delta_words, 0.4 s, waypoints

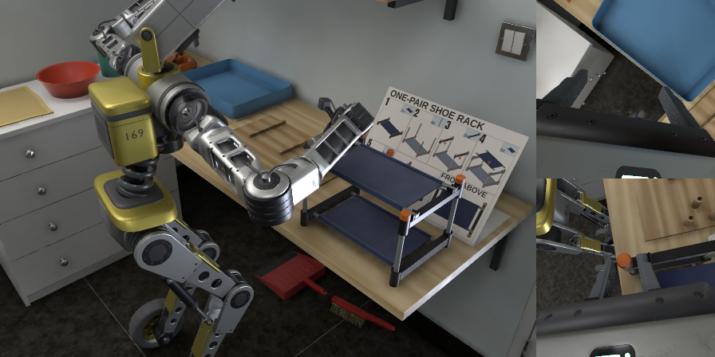R 94 649 1076, -42 76 50, 76 0 65, 34. L -326 597 1863, 4 96 29, 90 10 -43, 110. Base. Camera 859, -1 55 84, 100 1 0

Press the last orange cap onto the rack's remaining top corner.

R left 11 up 29 near 2 tipaway 0 open 6 L right 0 tipaway 0 B500500500
